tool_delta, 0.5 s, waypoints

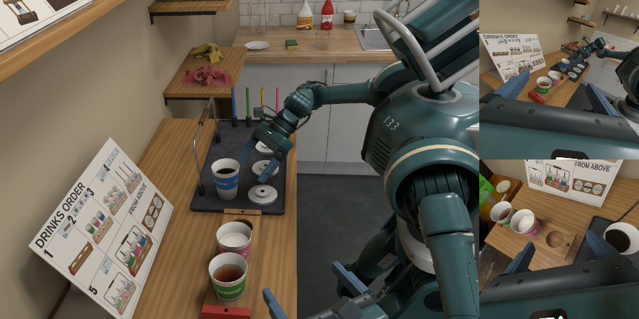R 3 621 864, -62 71 -34, -49 0 87, 100. L 75 498 383, -37 16 91, 93 0 38, 110. Base. Camera 827, -3 57 82, 100 5 0

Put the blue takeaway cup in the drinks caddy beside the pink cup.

R479623485492498508500 L500500500 B500500500
